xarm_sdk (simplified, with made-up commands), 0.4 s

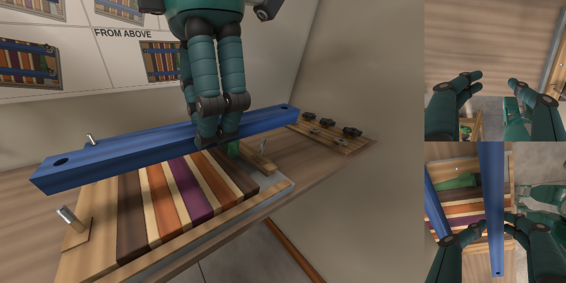R 337 -81 133, -3 0 -100, -100 -4 3, 24, tips 0 -21 145, 12 20 146, -12 20 147. L 363 276 131, 1 -1 -100, 10 -99 1, 44, tips 0 31 145, 12 -30 147, -12 -30 146. Base. Head -22 33. Camera 191 -33 211, 78 -31 -55, -37 -93 0
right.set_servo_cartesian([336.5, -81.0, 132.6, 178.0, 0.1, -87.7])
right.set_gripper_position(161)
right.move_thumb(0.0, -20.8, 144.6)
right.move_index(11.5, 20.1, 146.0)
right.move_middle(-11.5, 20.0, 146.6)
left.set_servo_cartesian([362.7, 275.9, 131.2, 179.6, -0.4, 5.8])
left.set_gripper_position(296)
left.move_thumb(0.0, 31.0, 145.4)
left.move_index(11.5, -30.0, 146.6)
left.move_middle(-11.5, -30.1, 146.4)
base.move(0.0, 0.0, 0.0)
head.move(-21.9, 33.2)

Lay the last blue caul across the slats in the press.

right.set_servo_cartesian([334.3, -60.9, 114.1, 178.4, 0.4, -83.6])
right.set_gripper_position(59)
right.move_thumb(0.0, 2.2, 134.6)
right.move_index(11.5, 1.6, 139.0)
right.move_middle(-11.5, 1.0, 139.6)
left.set_servo_cartesian([362.5, 275.8, 131.3, 179.5, -0.4, 5.8])
left.set_gripper_position(297)
left.move_thumb(0.0, 31.1, 145.3)
left.move_index(11.5, -29.6, 146.6)
left.move_middle(-11.5, -29.7, 146.4)
base.move(0.0, 0.1, 0.0)
